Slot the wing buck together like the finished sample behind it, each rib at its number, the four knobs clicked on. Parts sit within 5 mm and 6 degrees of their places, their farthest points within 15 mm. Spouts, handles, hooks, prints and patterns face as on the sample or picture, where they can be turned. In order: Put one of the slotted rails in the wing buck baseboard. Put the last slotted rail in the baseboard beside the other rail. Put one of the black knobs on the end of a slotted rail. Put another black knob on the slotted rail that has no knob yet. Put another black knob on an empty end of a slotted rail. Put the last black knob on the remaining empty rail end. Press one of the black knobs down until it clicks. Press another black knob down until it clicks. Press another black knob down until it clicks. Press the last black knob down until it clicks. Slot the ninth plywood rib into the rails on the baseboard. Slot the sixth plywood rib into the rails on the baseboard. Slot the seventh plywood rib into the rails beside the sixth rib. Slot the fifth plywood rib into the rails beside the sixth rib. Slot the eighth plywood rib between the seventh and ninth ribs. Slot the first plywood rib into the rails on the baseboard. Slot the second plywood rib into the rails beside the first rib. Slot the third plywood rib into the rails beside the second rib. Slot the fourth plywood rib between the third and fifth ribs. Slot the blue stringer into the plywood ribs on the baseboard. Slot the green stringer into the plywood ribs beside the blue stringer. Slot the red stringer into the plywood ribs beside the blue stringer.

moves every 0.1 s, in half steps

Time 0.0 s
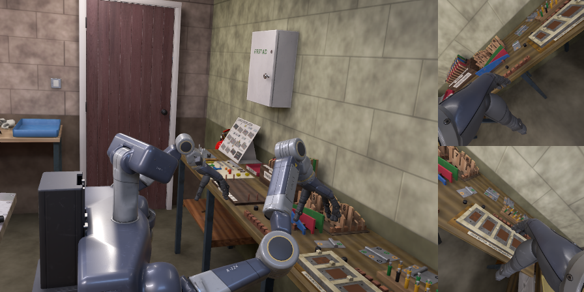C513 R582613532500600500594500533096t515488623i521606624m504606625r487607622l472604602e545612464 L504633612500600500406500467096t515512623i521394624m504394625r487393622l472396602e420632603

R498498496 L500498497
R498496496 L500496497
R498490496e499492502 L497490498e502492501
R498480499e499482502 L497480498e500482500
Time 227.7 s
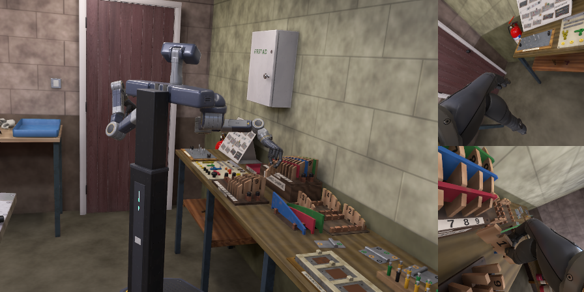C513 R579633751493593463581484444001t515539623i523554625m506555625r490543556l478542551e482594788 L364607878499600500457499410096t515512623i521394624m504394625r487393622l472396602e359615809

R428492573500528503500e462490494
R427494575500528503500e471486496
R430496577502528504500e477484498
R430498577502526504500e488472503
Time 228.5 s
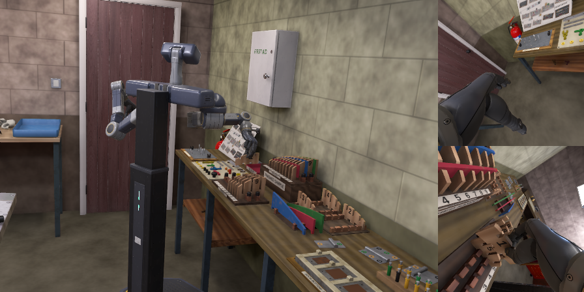C513 R547631785478593471552486416001t515539623i523554625m506555625r490543556l478542551e473586788 L364607878499600500457499410096t515512623i521394624m504394625r487393622l472396602e359615809

R433506573500524503500e513440512
R441514566502522501500e519436512
R452530551503520502500e521468508
R465544536503514502500e521504506
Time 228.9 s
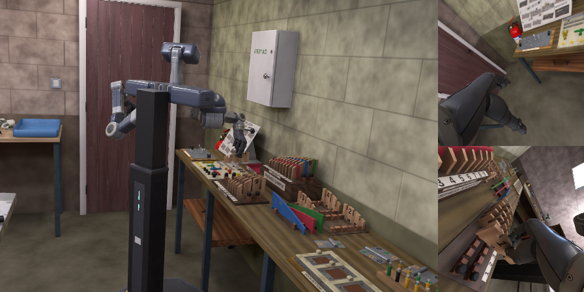C513 R534635800473593476537487408001t515539623i523554625m506555625r490543556l478542551e476576790 L364607878499600500457499410096t515512623i521394624m504394625r487393622l472396602e359615809

R480550520502508501500e518516503
R490550510502504501500
R496546502
R498544499
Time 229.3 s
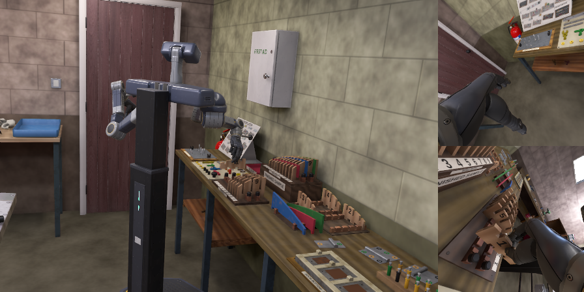C513 R531646804471593477534488407001t515539623i523554625m506555625r490543556l478542551e479581790 L364607878499600499457499410096t515512623i521394624m504394625r487393622l472396602e360614809

R500544497
R500540497
R502534497e512514501
R502524497t501512496i499491496e509508502
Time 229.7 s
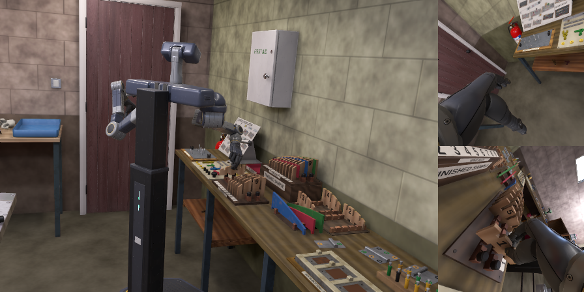C513 R530655804471593477534488407001t515539623i523554625m506555625r490543556l478542551e481585790 L364607878499600500457499410096t515512623i521394624m504394625r487393622l472396602e360614809

R500510497e503504502
hold
hold
Ri498493497m499494497
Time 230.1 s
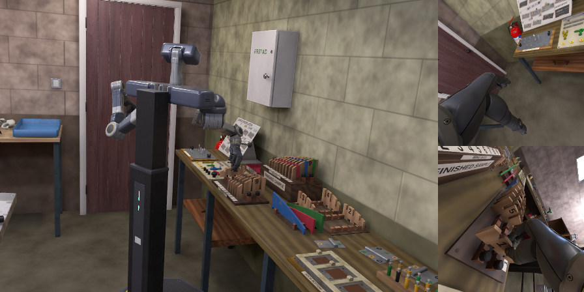C513 R530657804471593478534488407001t515538623i524553625m507555625r490543556l478542551e482586790 L364607878499600500457499410096t515512623i521394624m504394625r487393622l472396602e359615809

hold
hold
hold
hold
R501498496
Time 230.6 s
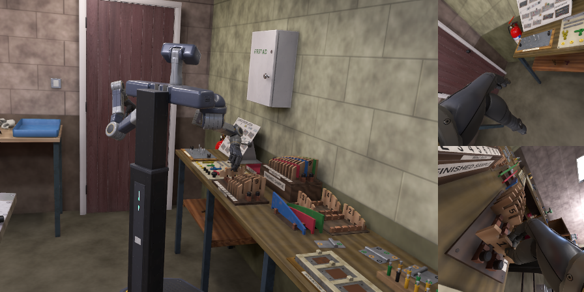C513 R530657804471593478534488407001t515538623i524554625m506555625r490543556l478542551e482586790 L364607878499600500457499410096t515512623i521394624m504394625r487393622l472396602e359615809

R502498494
hold
hold
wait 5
R501506498497500500500
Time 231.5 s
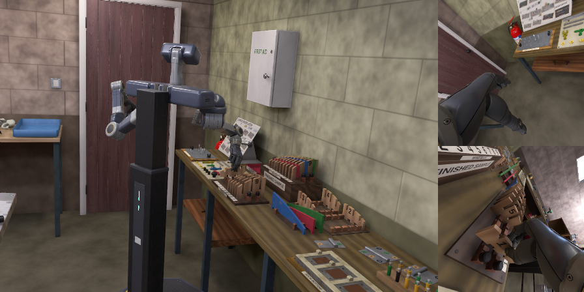C513 R531657803471593478534488407001t515538623i524554625m506555625r490543556l478542551e481586790 L364607878499600500457499410096t515512623i521394624m504394625r487393622l472396602e359615809

R502512497
R501514496497500500500
R500512497
R500514497
